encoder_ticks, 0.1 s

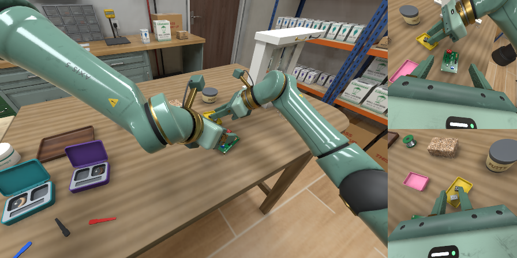R joints 81 9 -47 63 -125 83 -62, 675 37 43, 19 74 -65, 97 -24 1, 29. L joints 145 25 -128 132 51 -56 -58, 524 26 99, 71 -41 -57, -51 -86 -1, 85. Torso joints 206. Camera 209 18 367, 74 16 -66, 22 -98 0
2970,2148,1516,2769,626,2994,1337,29,3693,2329,597,3553,2629,1416,1393,85,206

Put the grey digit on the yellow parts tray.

2999,2172,1517,2797,636,3028,1352,40,3693,2329,597,3552,2629,1416,1393,85,206
